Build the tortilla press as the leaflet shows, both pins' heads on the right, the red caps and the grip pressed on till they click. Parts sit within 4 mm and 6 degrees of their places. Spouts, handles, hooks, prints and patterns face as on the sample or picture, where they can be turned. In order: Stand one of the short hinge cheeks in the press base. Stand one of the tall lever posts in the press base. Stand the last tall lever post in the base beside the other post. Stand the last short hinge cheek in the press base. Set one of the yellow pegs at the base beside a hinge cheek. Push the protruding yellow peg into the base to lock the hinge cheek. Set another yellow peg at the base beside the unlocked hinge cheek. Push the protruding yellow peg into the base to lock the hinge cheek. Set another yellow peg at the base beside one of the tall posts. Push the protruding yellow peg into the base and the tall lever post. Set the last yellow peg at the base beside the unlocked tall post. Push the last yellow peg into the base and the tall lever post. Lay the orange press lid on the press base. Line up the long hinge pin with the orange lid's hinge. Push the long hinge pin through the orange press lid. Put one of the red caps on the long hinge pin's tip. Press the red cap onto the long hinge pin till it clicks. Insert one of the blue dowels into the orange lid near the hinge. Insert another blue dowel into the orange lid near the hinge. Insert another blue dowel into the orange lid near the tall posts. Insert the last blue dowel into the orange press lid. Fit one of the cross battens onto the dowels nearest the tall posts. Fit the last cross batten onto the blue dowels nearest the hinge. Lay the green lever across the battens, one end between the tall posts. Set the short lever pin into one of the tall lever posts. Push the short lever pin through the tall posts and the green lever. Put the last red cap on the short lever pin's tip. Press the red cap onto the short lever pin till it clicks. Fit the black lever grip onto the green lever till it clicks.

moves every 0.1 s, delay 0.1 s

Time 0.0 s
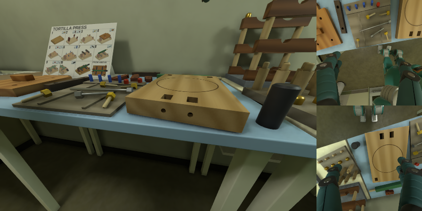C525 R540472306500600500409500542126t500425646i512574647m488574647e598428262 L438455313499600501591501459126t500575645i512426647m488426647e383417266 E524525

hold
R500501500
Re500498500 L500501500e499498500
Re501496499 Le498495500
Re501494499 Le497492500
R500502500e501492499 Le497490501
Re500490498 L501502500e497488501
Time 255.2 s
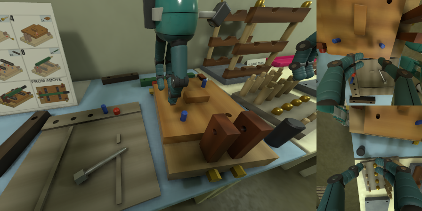C540 R575520295500600505472495596027t500478646i512522647m488522646e629443246 L497529302500600500528500404029t500525647i512479646m488480647e424466290 E500540

L447505512500479500500
L447506512500479500500
L447507512499479500500
L449511511499482500500
L454516510500486501500
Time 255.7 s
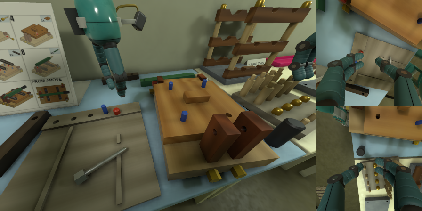C540 R575520295500600505472495596027t500478646i512522647m488522646e629443246 L471532308501600499559499420027t500523645i512479646m488480647e399466280 E500540

L470522507500491501500
L486524503
L496516501
hold
hold
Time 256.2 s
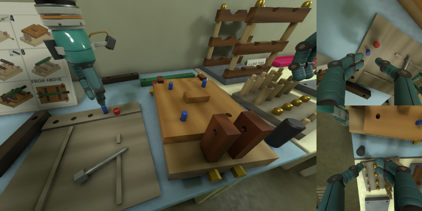C540 R575520295500600505472495596027t500478646i512522647m488522646e629443246 L459541310500600499568499426027t500523645i512479646m488480647e394470276 E500540

hold
L498508500e499500500
L497515499
L497516499
L499514500
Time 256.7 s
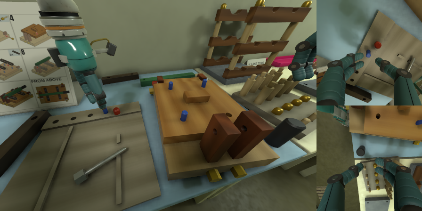C540 R575520295500600505472495596027t500478646i512522647m488522646e629443246 L458545310500600499568500426027t500523645i512479646m488480647e394471276 E500540

L499514500
L500513500
L501508500
hold
hold
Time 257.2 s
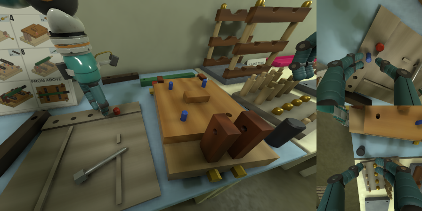C540 R575520295500600505472495596027t500478646i512522647m488522646e629443246 L458550310500600499568500426027t500523645i512479646m488480647e395474276 E500540

hold
Lt500495500i500504500m500505500
hold
Li500504500m500505500
Lt500495500i500504500m500505500
Lt500495500i500504500m500505500
Lt500495500i500504500m500505500
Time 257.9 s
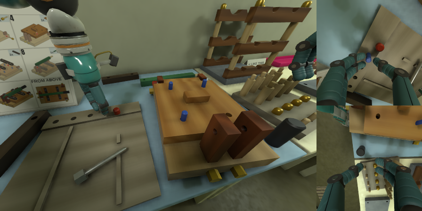C540 R575520295500600505472495596027t500478646i512522647m488522646e629443246 L458550310500600499568500426013t500515645i512484646m488486647e395474276 E500540

Lt500495500i500504500m500505500
Lt500495500i500504500m500505500
Lt500495500i500505500m500505500
Lt500501500i500499500m500506500
Lt500495497i500505498m500503498
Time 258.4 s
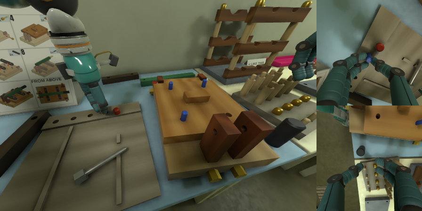C540 R575520295500600505472495596027t500478646i512522647m488522646e629443246 L458550310500600499568500426004t500511646i512487647m488493647e395474276 E500540

Lt500489495i500509496m500506496
Lt500485493i500513495m500508495
Lt500487494
Li500515494
hold
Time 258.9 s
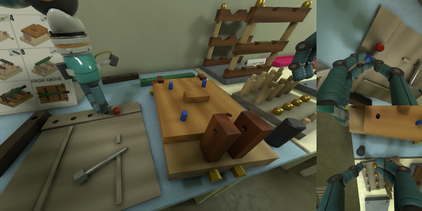C540 R575520295500600505472495596027t500478646i512522647m488522646e629443246 L458550310500600499568500426000t500508644i512486647m488499643e395474276 E500540

hold
R511500495500501500500 L500492499t500489495
R523500489500504500500 L501483499
R536500483500513501500 L509471498501500500500
R543500480500521501500 L519463496
R538500482499518500500 L532461494501501501500
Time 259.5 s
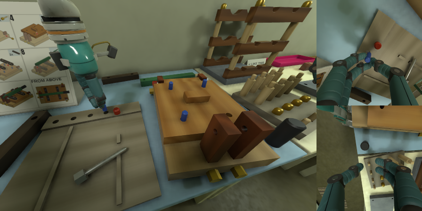C540 R586520290500600505485495599027t500478646i512522647m488522646e635441231 L461541309500600500568500426000t500508644i512486647m488499643e396468278 E500540

R528500487499510500500 L543465492502501501500
R515500494 L551473490502501500500
L555480489502502500500
L557489489502502501500
L559494489503502501500
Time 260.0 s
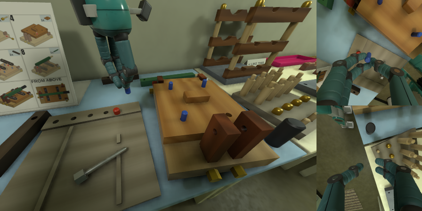C540 R596520285500600504499496600027t500478646i512522647m488522646e636441223 L487526304499600504566503425000t500508644i512486647m488499643e418464288 E500540

L560498488503502500500e556496512
L560500488503502500500
L559500488503502500500
L559501489503502500500
L558503489
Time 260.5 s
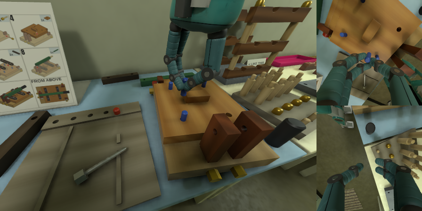C540 R596520285500600504498496600027t500478646i512522647m488522646e636441224 L520525298498600509563508423000t500508644i512486647m488499643e450463291 E500540

L555507489502501499500t500490495i500516493
L538515492
L519521496
L506516499
R500500500
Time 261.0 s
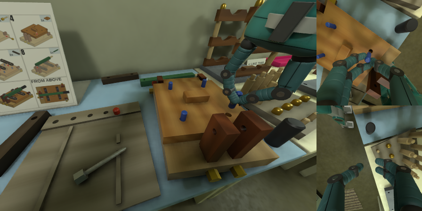C540 R596520285500600504498496600027t500478646i512522647m488522646e636441224 L540532294498599511562509422000t500508644i512486647m488499643e467467287 E500540

L500500501
hold
L500501500t500488494i500518492m500506497
L500504500499501502500t500485492i500520490m500508496
L501507501498501503500t500484492i500521490
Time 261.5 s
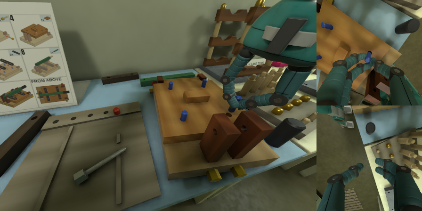C540 R596520285500600504498496600027t500478646i512522647m488522646e636441223 L541533294499599511562509422000t500508644i512487647m488500643e468467287 E500540

L501507501
L500507500
L499506500
L500505500
hold
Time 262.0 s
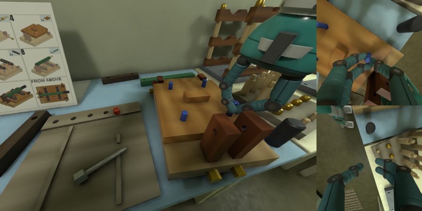C540 R596520285500600504498496600027t500478646i512522647m488522646e636441223 L541536294497599509561510421000t500507644i512487646m488501643e469469287 E500540

hold
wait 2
Lt500492497i500511496m500504498
Lt500499500i500501500m500501500
Lt500502500i500499500m500498500
Lt500502500i500497500m500497500
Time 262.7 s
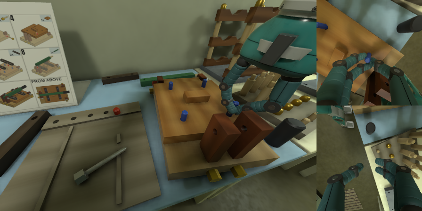C540 R596520285500600504498496600027t500478646i512522647m488522646e636441224 L541536294496599509561510421000t500509645i512485647m488500643e469469287 E500540

Lt500503500i500497500m500496500
Lt500509500i500492500m500487502
Lt500512500m500484502
Li500496500m500485503
Lt500505501i500500499m500490502
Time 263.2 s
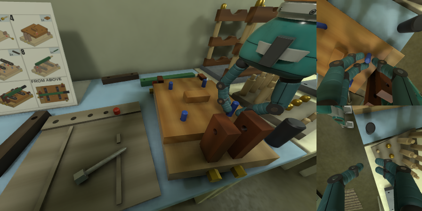C540 R596520285500600504498496600027t500478646i512522647m488522646e636441223 L541537294496599509561510421022t500520645i512478647m488485645e469469286 E500540

Li500501500
Li500501500
hold
Lm500499500
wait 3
L500495500
L500486500
